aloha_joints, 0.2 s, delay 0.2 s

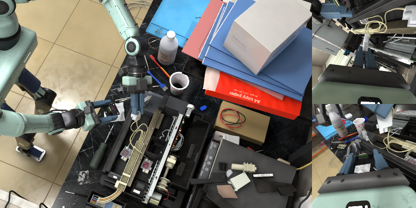R joints 11 42 13 120 133 35 -11, 462 -3 114, 61 67 -42, 74 -68 -2, 55. L joints 32 62 63 80 -31 31 -32, 564 9 183, 36 -77 -52, 75 57 -33, 11. Torso joints 321. Camera 715 -494 1478, -7 39 -92, 93 36 8
[0.561, 1.089, 1.094, 1.395, -0.537, 0.548, -0.562, 0.12, 0.188, 0.737, 0.233, 2.088, 2.320, 0.619, -0.189, 0.58, 0.321]

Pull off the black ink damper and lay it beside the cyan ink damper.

[0.612, 1.015, 0.993, 1.516, -0.467, 0.283, -0.327, 0.08, -0.113, 0.890, 0.060, 2.118, 2.867, 0.871, -0.413, 0.48, 0.321]
